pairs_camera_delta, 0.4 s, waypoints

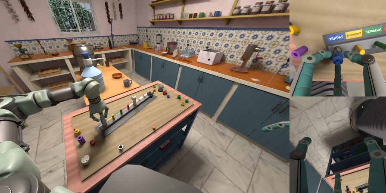R 480 172 302, 0 81 59, -95 -19 26, 142, tips 0 -82 147, 71 41 147, -71 41 147. L -269 145 614, 0 81 59, 37 -55 75, 38, tips 0 27 147, 23 -14 147, -24 -14 147. Base. Head 19 36. Camera 586, 0 -81 -59

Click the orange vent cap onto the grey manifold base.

R: position x=+0 y=+0 z=+0 rotation rx=+0.1 ry=+0.0 rz=+0.0 | L: position x=+19 y=-33 z=-24 grip=-24 thumb thumb_x=+0 thumb_y=-14 thumb_z=-5 index index_x=-18 index_y=+10 index_z=-8 middle middle_x=+18 middle_y=+11 middle_z=-8 | base forward=+0 left=+0 turn_left=+0.0
